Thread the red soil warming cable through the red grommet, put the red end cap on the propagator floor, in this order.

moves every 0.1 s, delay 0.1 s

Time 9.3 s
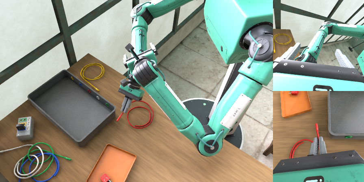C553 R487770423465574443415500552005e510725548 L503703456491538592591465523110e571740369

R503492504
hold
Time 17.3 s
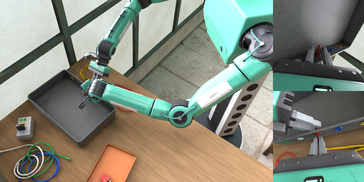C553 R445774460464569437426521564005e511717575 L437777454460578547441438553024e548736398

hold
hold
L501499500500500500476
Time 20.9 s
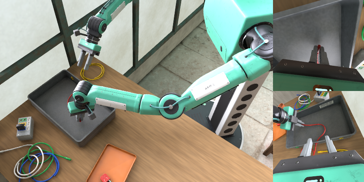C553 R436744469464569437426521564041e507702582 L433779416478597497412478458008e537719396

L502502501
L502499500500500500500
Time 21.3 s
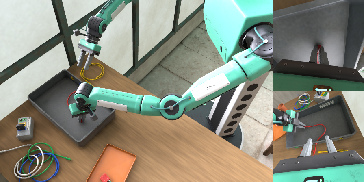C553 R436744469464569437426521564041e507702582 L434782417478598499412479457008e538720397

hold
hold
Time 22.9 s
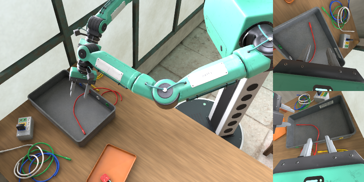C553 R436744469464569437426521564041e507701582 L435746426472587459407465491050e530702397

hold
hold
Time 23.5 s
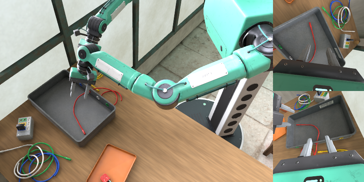C553 R436744469464569437426521564041e507701582 L436746426472587460407465491050e530702397

hold
hold
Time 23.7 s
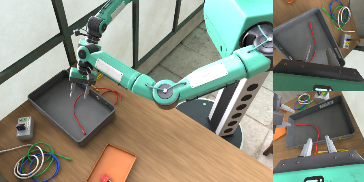C553 R436744469464569437426521564041e507701582 L436746426472587460407465491050e530702397

hold
hold
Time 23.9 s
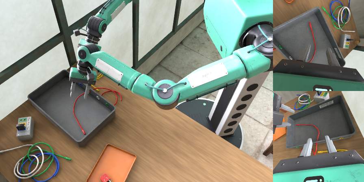C553 R436744469464569437426521564041e507701582 L436746426472587460407465491050e530702397

done
